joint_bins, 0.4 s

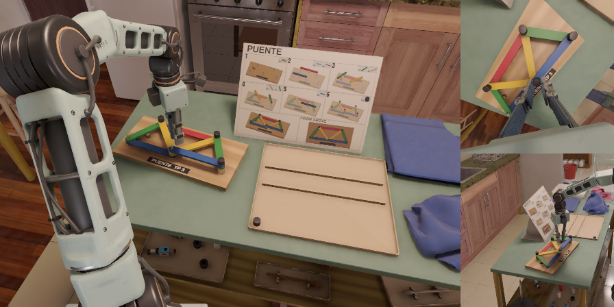R joints -25 32 -35 93 20 62 45, 546 2 119, 0 0 -100, -87 -50 0, 18. Torso joints 270. Base. Camera -128 -148 748, 69 0 -72, 0 -100 0

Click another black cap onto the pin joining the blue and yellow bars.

123 132 131 128 130 124 135 0 128 128 128 128
